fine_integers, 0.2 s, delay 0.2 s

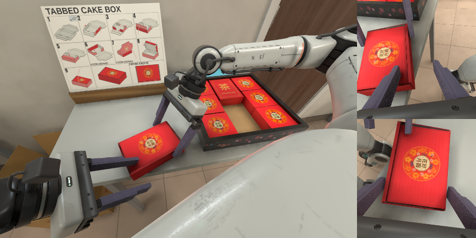R 371 -138 40, 0 48 -87, 100 2 1, 128. L 296 -19 55, 4 -73 -68, -100 -1 -5, 68. Base. Head -32 48. Camera 136 -41 407, 57 -35 -74, -53 -85 0
37141,-13840,3991,-19219,-19572,-5049,12757,29649,-1914,5543,17464,-17572,8068,6776,0,0,0,-5530,8388

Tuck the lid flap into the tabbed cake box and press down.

37147,-12791,4208,-19955,-20307,-3883,12757,29621,-1750,4102,17814,-17492,7371,6773,1,-9,-4,-5511,8385
